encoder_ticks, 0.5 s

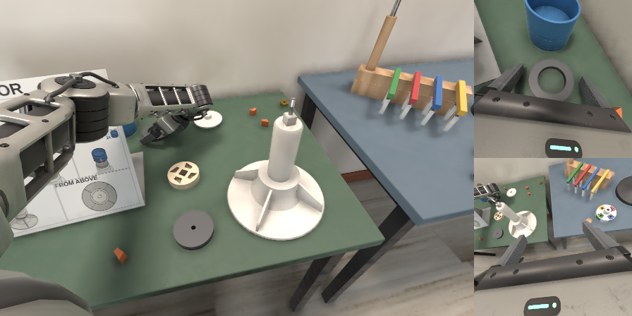R joints 49 62 2 116 -85 96 2, 420 -291 368, 59 49 -65, 64 -77 0, 110. L joints 74 34 -101 48 -134 89 120, 541 489 16, -7 77 -63, 100 9 0, 110. Torso joints 285. Base. Head 23 45. Camera 115 32 460, 65 28 -71, 40 -92 0
2604,2758,2069,3372,1080,3140,2065,110,2886,2439,903,2595,526,3062,3414,110,285,0,0,2048,2313,2560

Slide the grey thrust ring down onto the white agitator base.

2604,2758,2070,3372,1080,3140,2065,110,2888,2441,904,2597,526,3063,3414,80,285,0,0,2048,2313,2560
